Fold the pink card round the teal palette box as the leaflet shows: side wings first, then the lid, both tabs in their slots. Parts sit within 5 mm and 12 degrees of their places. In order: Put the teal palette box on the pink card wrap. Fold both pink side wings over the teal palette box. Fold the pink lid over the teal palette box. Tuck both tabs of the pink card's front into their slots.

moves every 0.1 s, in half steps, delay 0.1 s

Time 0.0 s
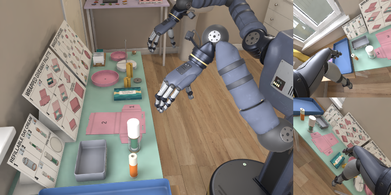C536 R520622521500600500408500461096t515488623i521606624m504606625r487607622l472604602e609577574 L522614404500600500592500539096t515512623i521394624m504394625r487393622l472396602e588617369

hold
R500494500 L500494500
R500480500e500482500 L500480500e500482500
R502464499e500464500 L500464500e500464500
R502452499e500456500 L502452499e500454500
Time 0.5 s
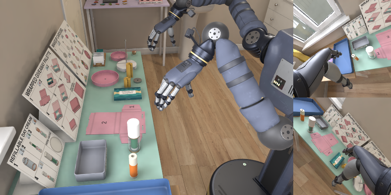C536 R520619521500600500408500461096t515488623i521606624m504606625r487607622l472604602e609576574 L522611404500600500592500539096t515512623i521394624m504394625r487393622l472396602e587615369

R502450499e500458500 L502450499e498452501
R500454500e500460500 L500454500e498456501
R500464500e500460500 L500464500e500464500
R500480500e500466500 L500478500e503476497
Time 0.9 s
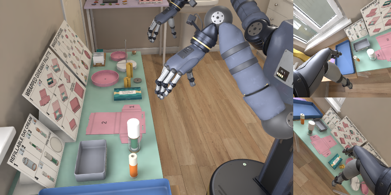C536 R520608521500600500408500461096t515488623i521606624m504606625r487607622l472604602e609565574 L522600404500600500592500539096t515512623i521394624m504394625r487393622l472396602e587603369

hold
hold
hold
hold
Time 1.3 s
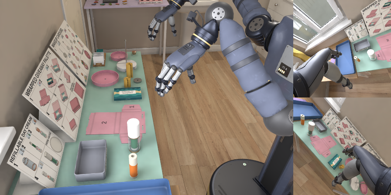C536 R520607521500600500408500461096t515488623i521606624m504606625r487607622l472604602e610562574 L522599404500600500592500539096t515512623i521394624m504394625r487393622l472396602e588602369

R500498500
B504500496
B515500485
L497502499 B530499469
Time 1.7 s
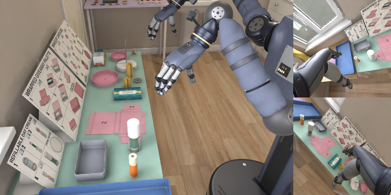C536 R520607522500600500408500462096t515488623i521606624m504606625r487607622l472604602e609563574 L521599405500600500592500538096t515512623i521394624m504394625r487393622l472396602e587602369

R491504500 L489506500 B543498454
R490506502 B552497446
B556497443
B555497445
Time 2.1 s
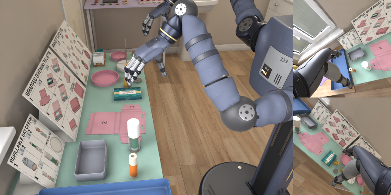C536 R512607535500600500403500476096t515488623i521606624m504606625r487607622l472604602e609562574 L496599419500600500597500524096t515512623i521394624m504394625r487393622l472396602e561602373

B549498450
B538499461
B523499476
R505496498 L508496499
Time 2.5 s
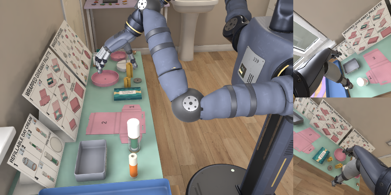C536 R506608548500600500401500489096t515488623i521606624m504606625r487607622l472604602e608562574 L474600435501600500599499511096t515512623i521394624m504394625r487393622l472396602e530602382

R509494496 L511494495
hold
hold
hold
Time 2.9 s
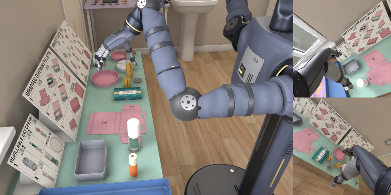C536 R507607548500600500401500489096t515488623i521606624m504606625r487607622l472604602e607562574 L475599435500600500599500510096t515512623i521394624m504394625r487393622l472396602e527602383

hold
hold
hold
hold
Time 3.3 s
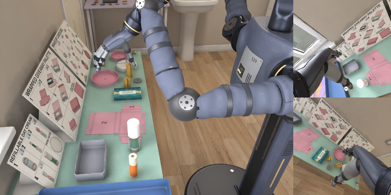C536 R506607549500600500401500489096t515488623i521606624m504606625r487607622l472604602e607563574 L474599436500600500599500510096t515512623i521394624m504394625r487393622l472396602e527602383

L500500500
Li500499500
L500500500t500505498i500494497m500497498r500499500
Lt499512494i500487493m500490494r500494497l500497498
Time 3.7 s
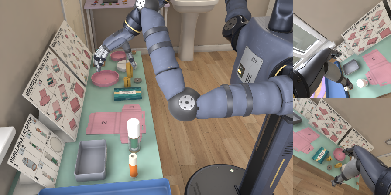C536 R506607549500600500401500489096t515488623i521606624m504606625r487607622l472604602e607563574 L474599436500600500599500510096t515512623i521394624m504394625r487393622l472396602e527602383

Lt499518489i500481488m500486491r500488492l500493495
Lt501519485i500481486m500481486r500480486l498485488
Lt499512490i500487488r500486489l498484486
Lt500505494m500491493
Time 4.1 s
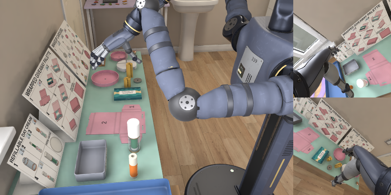C536 R506607549500600500401500490096t515488623i521606624m504606625r487607622l472604602e607563574 L474599436500600500599500510096t515533610i521375612m504375613r487376611l471385594e527602383

Lt500502498r500495495
Lr500496497l499496495
Ri500501500
Rt500495498i500506497m500503498r500501500
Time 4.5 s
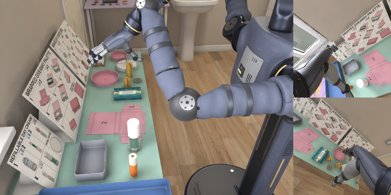C536 R506607549500600500401500490096t515488623i521606624m504606625r487607622l472604602e607563574 L474599436500600500599500510096t515536606i521370607m504370608r487370605l470376585e527602383

Rt498487494i500515492m500510494r500506497l500503498
Rt500481488i500519488m500514491r500514491l500507495
Rt500482486i500519487m500519486r500516489l498515488
Rt499489490i500512488r500516487l498516486
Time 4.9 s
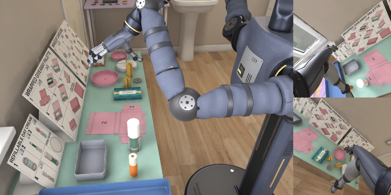C536 R506607549500600500401500489096t515472615i521621616m504618618r487617616l472608600e607563574 L474599436500600500599500510096t515536606i521370607m504370608r487369605l469375584e527602383

Rt500495494m500509493r500510491
Rr500506495l500505494
Ri500501499r500503498l499504495
R497506497500496500500t501504504i500494505m500494505r500495505l501494506 L499508503500502500500
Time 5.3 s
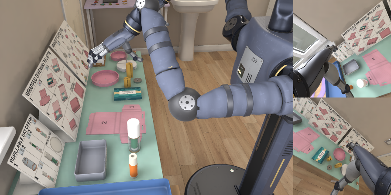C536 R506607549500600500401500489096t515464606i521630607m504630608r487630605l470622587e607563574 L474599436500600500599500510096t515536606i521370607m504370608r487369605l469375584e527602383

R487530490500482500500t500512510i500488510m500488510r500488510l502488511 L499536513500508500500e502508484
R478552486500468500500i500488510m500488510r500488510 L500562524500514500500e503514472
R473560484500462500500t500509506i500488508m500488508r500488508 L500572529500516500500e505516467
R473558484498462501500t500506504i500494504m500494504r500494504 L500574529500516500500e504510470
